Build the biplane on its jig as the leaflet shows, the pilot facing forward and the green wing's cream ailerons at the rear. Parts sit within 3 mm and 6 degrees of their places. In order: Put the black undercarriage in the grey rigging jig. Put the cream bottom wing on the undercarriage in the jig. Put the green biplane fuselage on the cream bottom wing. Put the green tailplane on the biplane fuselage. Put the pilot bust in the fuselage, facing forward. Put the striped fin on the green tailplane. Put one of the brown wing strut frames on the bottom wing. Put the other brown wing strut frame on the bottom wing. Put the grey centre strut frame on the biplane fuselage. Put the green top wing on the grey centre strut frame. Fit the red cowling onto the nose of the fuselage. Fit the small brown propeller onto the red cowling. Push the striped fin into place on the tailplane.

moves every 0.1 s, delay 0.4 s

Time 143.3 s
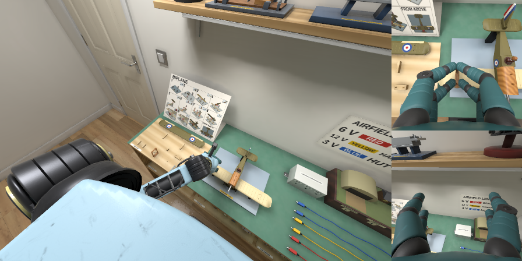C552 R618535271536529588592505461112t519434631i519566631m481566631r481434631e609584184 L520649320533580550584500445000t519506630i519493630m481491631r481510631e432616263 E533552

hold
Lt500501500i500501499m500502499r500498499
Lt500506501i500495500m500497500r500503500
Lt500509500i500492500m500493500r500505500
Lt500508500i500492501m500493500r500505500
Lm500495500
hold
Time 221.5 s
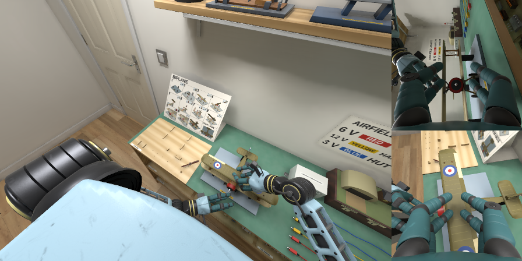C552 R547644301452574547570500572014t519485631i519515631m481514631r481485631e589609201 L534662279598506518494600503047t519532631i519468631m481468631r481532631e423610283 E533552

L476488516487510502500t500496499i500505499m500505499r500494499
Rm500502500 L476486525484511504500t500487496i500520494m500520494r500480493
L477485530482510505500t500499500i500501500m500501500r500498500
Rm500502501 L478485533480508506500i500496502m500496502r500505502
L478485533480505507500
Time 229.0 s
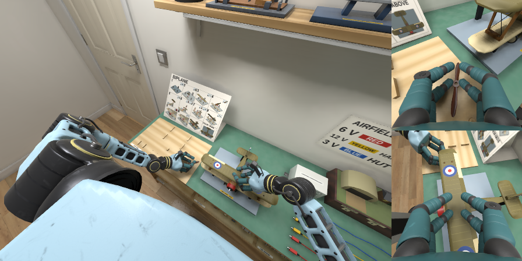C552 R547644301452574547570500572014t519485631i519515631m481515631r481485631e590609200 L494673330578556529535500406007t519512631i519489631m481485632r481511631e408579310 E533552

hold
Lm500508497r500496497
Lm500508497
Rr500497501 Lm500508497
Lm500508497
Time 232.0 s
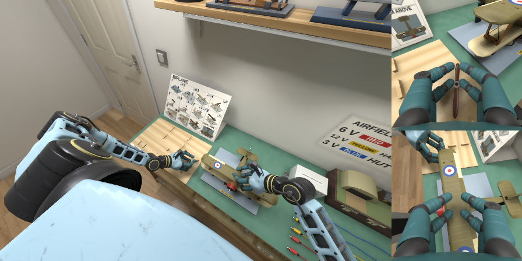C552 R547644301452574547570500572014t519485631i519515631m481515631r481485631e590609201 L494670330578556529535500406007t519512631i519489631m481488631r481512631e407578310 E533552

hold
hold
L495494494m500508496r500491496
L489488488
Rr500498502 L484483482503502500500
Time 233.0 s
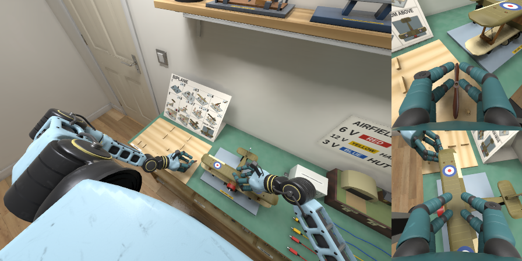C552 R547644301452574547570500572014t519485631i519515631m481515631r481485631e590609201 L490666327578556529534502406007t519512631i519489631m481487631r481511631e403572308 E533552

L510497479521510497500
Rm500501500 L512498480521510497500
L513499480521510497500m500510497
Rr500497501 L513499481521509498500
L513500481521509498500
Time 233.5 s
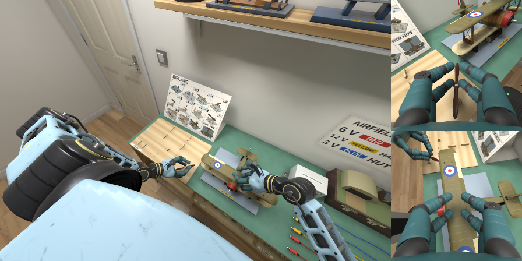C552 R547644301452574547570500572014t519485631i519515631m481516631r481485631e590609201 L490662317583546533523525406007t519512631i519489631m481487631r481511631e403574307 E533552

Rr500496501 L514500482520510498500
Rm500500501 L514500482520510498500e510517499
L515500483521510498500
L515500482521510498500
Rm500501500 L516501482521510498500
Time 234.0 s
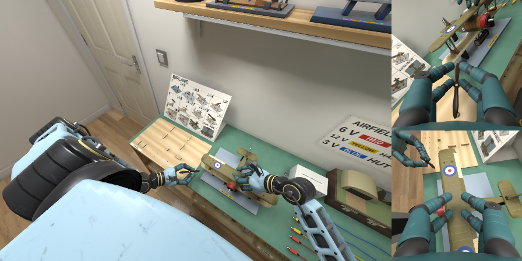C552 R547644301452574547570500572014t519485631i519515631m481516631r481485631e590609201 L495661309589532533512553416007t519512631i519489631m481488631r481512631e405582305 E533552

L516501481520510498500m500510496
L516501481520509498500
Rr500497501 L517501479520509498500
L518500478521510498500
L519500477521510498500
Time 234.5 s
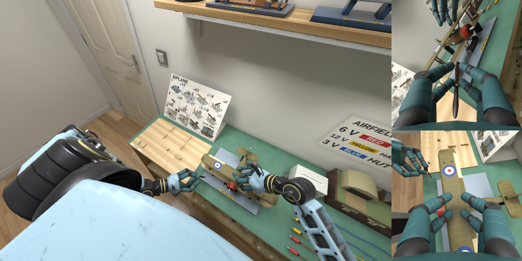C552 R547644301452574547570500572014t519485631i519515631m481515631r481484631e590609201 L502661302594520527503576435007t519512631i519489631m481488631r481512631e410589304 E533552

Rr500497501 L521500476521510498500
L523501474520510498500
L525501471520510498500
L529500468520509498500e520517494
L533500467518509498500
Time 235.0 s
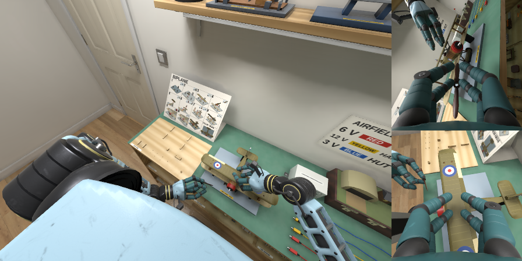C552 R547644301452574547570500572014t519485631i519515631m481515631r481485631e590609201 L510661293598509518498592461007t519512631i519489631m481488631r481512631e415596301 E533552

Rr500498501 L536500471515507499500
L535501478512506499500
L529500491508504500500
L522500502505503500500
L514499508
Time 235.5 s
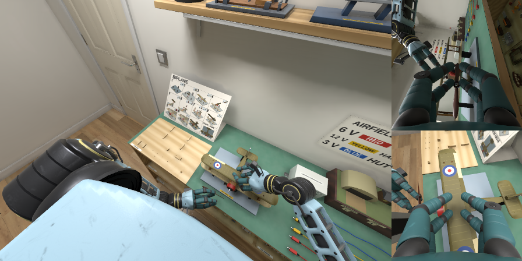C552 R547645301452574547570500572014t519485631i519515631m481515631r481485631e589609201 L522662280600502506499599490007t519512631i519489631m481488631r481512631e423604298 E533552

L509500509m500510495
L506499507
L504500505
Rm500501501
L501500502
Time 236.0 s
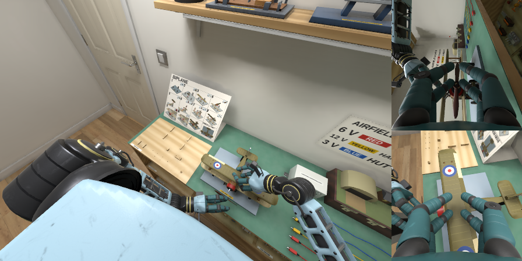C552 R547645301452574547570500572014t519485631i519515631m481515631r481485631e589609201 L532662277600501501499600500007t519512631i519488631m481488631r481512631e429607298 E533552

hold
Lm500509497
L500500500r500490496
hold
Lm500509497
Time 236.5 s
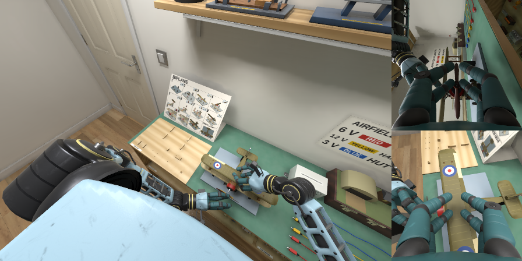C552 R547645301452574547570500572014t519485631i519515631m481515631r481485631e589609201 L534662279600501501499600500007t519512631i519488631m481489630r481512631e429607299 E533552

hold
hold
Rr500499501
Rm500502500
Lm500509497
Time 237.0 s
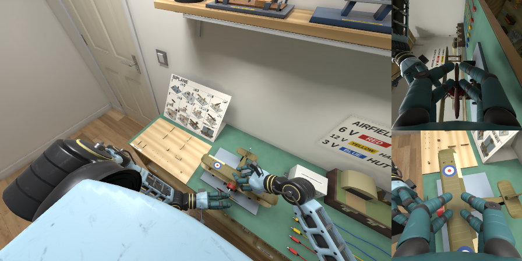C552 R547645301452574547570500572014t519485631i519515631m481515631r481485631e589609201 L534662280600501501499600500007t519512631i519488631m481488631r481512631e429607299 E533552

hold
Lr500490496
hold
hold
hold
L502500502499500499500
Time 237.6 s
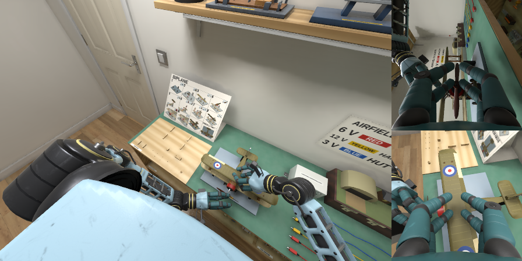C552 R547645301452574547570500572014t519485631i519515631m481516631r481485631e589609201 L534662280600501501499600500007t519512631i519488631m481488631r481512631e429607299 E533552

L503500504498499499500
Rm500500501 L504500505498499498500
Rr500498501 L503500505498500499500r500489496
L503499504
Rr500498501
hold
L500500500
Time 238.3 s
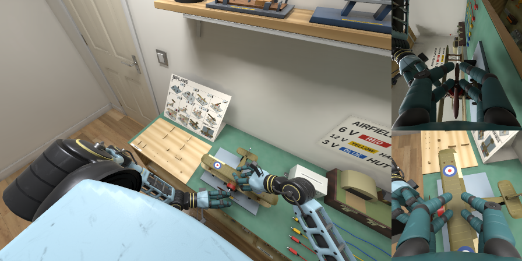C552 R547645301452574547570500572014t519485631i519515631m481515631r481485631e589609201 L535662281600499502501600498007t519512631i519488631m481488631r481512631e431607299 E533552

Lr500490496
Rm500501500
hold
Lm500509496
L500500500500500499500
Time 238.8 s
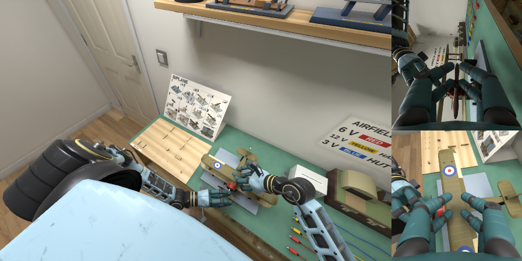C552 R547645301452574547570500572014t519485631i519515631m481515631r481485631e589609201 L536662282600499501501600497007t519512631i519488631m481488631r481512631e431607300 E533552

L501500501500501498500
L501501502m500510496
L502500503
L503500504
L503500504
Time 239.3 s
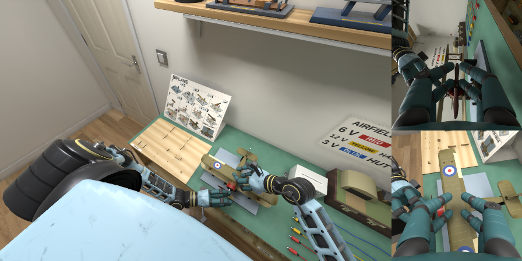C552 R547645301452574547570500572014t519485631i519515631m481515631r481485631e589609201 L536662282600499501502600497007t519512631i519488631m481488631r481512631e431607300 E533552

L502500503r500491496
L501500502
L501500502r500491497
hold
hold
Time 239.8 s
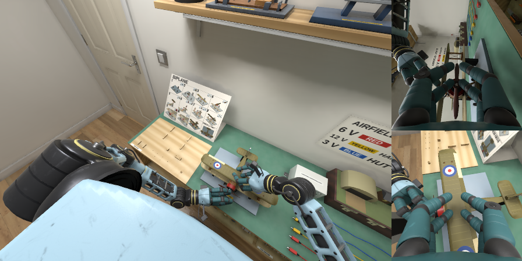C552 R547645301452574547570500572014t519485631i519515631m481515631r481485631e589609201 L537662284600498500502600497007t519512631i519488631m481488631r481511631e433607300 E533552

hold
hold
hold
hold
Rm500500499r500498500 Lr500491496
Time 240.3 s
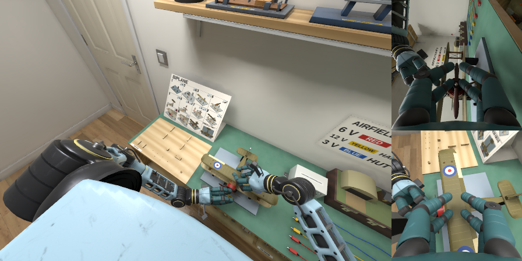C552 R547645301452574547570500572014t519485631i519515631m481515631r481485631e589609201 L537662284600498500502600497007t519512631i519488631m481488631r481512631e433607300 E533552

Lt500504500i500496500m500507496r500495496
Lt500507500i500492501m500502497r500500497
Rr500498501 Lm500501497r500501497
Rm500500501 Lt500504500i500496500m500500497r500502498
Lm500499499r500502500
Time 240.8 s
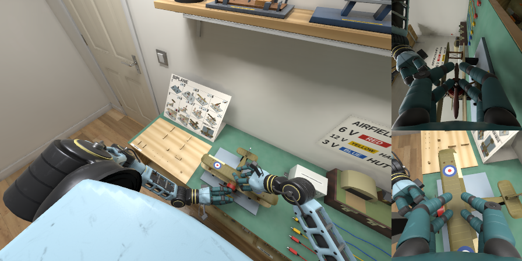C552 R547645301452574547570500572014t519485631i519515631m481515631r481485631e589609201 L537662284600498500502600497009t519513631i519488631m481488631r481512631e433607300 E533552

Lm500498500r500504501
Lm500498500r500504502
Lm500497501r500504502
Lm500496502
hold
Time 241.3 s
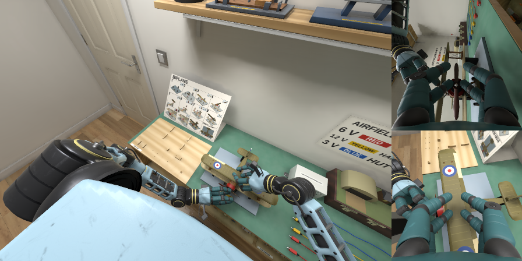C552 R547645301452574547570500572014t519485631i519515631m481515631r481484631e589609201 L537662284600498500502600497021t519519631i519481631m481485629r481515629e433607300 E533552

hold
R499498499 L497500495
R500491498 L493499490
R501482496 L486496486
R504473492r500501500 L480490485
R509467485 L474481492e476485507
R515465478 L470473499
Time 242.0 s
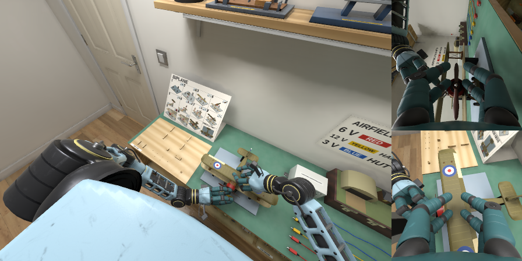C552 R547645301452574547570500572014t519485631i519515631m481515631r481484631e589609201 L536662284600498500502600497022t519519631i519481631m481481631r481518631e432607300 E533552

R518465474e516486480 L469468505
R518467474 L470468506
R516472477 L473472506
R513477480 L477476505
R510482485 L482482504
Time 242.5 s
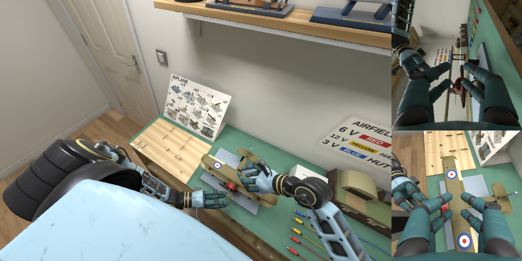C552 R551632296453574547570499571014t519485631i519515631m481515631r481484631e595604195 L527655280600499500501600497022t519519631i519481631m481481631r481519631e421600302 E533552

R507487489 L487486503
R505492493
L497496500
hold
hold
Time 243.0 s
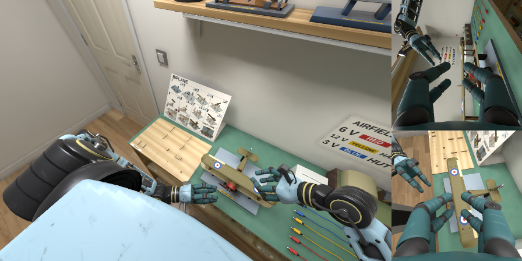C552 R557621287452574547570499572014t519485631i519515631m481515631r481484631e600598189 L517644283600499500501600497022t519519631i519481631m481481631r481519631e412590305 E533552

R499500499
hold
R500498502499501499500t500499500i500501500m500501500r500499500
R501496508498504499500
R503496515498508498500
R504501522497512497500
R505506527495515495500
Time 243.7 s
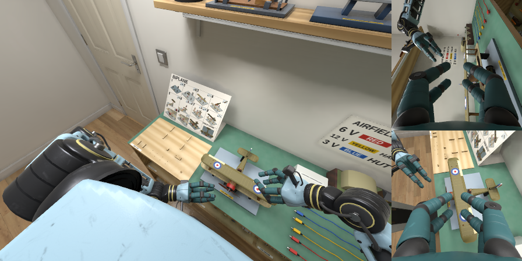C552 R558620286452574547570500572014t519485631i519515631m481515631r481484631e601598188 L515643283600498500502600497022t519519631i519481631m481481631r481519631e411590305 E533552

R505509531494518495500
R505511532493520495500
R506512532493521495500
R506512531493521495500e483510538
R505511531492522496500
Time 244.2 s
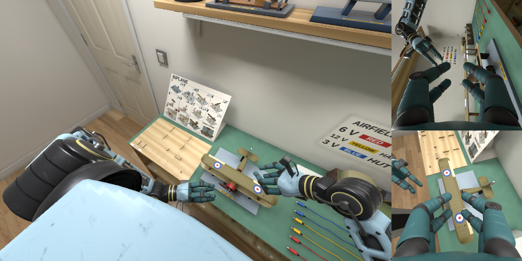C552 R560621295462579549579500561016t519484631i519516632m481516631r481484631e599601199 L515643283600498500502600497022t519519631i519481631m481481631r481519631e411590305 E533552

R505511530492522496500
R505511530492522497500
R506511530492521497500
R506511530492521498500
R506511530492521498500e489488540
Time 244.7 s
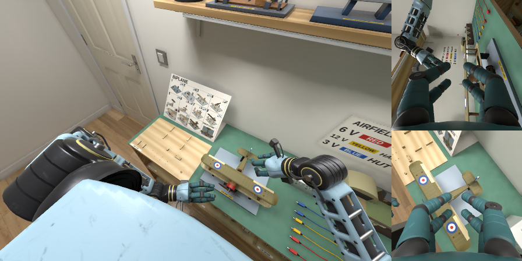C552 R563626309482586547594501534016t519484631i519516632m481516631r481484631e593605215 L515643283600498500502600497022t519519631i519481631m481481631r481519631e411590305 E533552

R505512531491521499500e494481541
R506512532492521499500e496476541
R507512531492520500500e494475539
R507513528494517501500e492476535
R506513524495515501500e492478530
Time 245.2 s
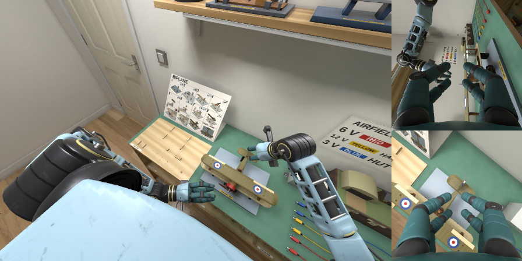C552 R566631322499592538600500503016t519484631i519516632m481516631r481484631e587602232 L515643283600498500502600497022t519519631i519481631m481481631r481519631e412590305 E533552

R505514518496512501500e491483522
R503514511498508500500e492490515
R502513504499505500500
R501511500
R501508499
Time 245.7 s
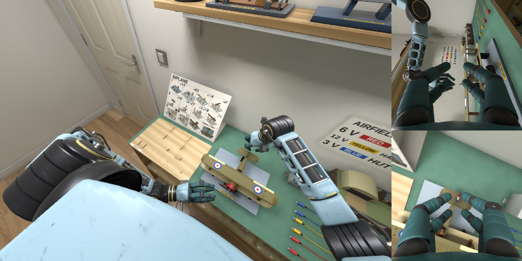C552 R569637334507596527597499477016t519484631i519516632m481516631r481484631e584592247 L515643283600498500502600497022t519519631i519481631m481481631r481519631e412590304 E533552

R500506499
R500504499
hold
hold
hold
